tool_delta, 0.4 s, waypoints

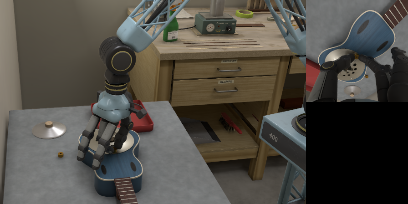R -67 695 1047, -1 100 -1, -61 -1 -79, 9, tips 0 -19 176, 30 104 172, 0 14 178, -30 101 174. Camera 780, 3 46 89, 100 -7 0

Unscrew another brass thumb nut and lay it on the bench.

R500499501500500412491t500505498i500497501m500494498r500500500
